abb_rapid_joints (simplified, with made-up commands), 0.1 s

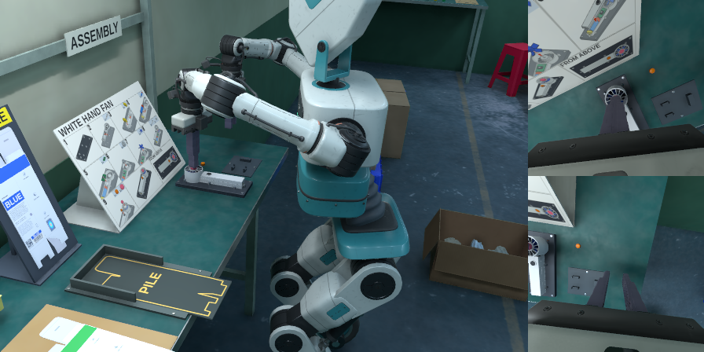R joints 104 67 -84 123 -75 103 -107, 356 -280 109, 1 0 -100, -25 -97 0, 30. L joints 114 0 -109 78 117 -78 39, 449 -50 67, 1 0 -100, -53 -85 0, 0. Torso joints 233. Base. Camera 236 1311 755, 0 -88 -47, -100 -2 4
T_ROB_R: MoveAbsJ [104.2,66.6,-83.9,122.7,-74.8,102.7,-107.3], v10, fine, tool0;
T_ROB_R: g_MoveTo 30.3;
T_ROB_L: MoveAbsJ [113.6,0.3,-108.7,78.0,117.4,-78.1,38.8], v10, fine, tool0;
T_ROB_L: g_MoveTo 0.0;
Set_torso [232.8];
Set_base [0.0,0.0,0.0];

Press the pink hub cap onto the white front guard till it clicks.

T_ROB_R: MoveAbsJ [104.3,66.3,-84.0,121.9,-74.7,103.0,-107.7], v40, fine, tool0;
T_ROB_L: MoveAbsJ [112.3,-0.6,-111.0,77.8,117.4,-75.9,38.4], v150, fine, tool0;
Set_torso [230.1];
Set_base [0.1,-0.1,0.0];
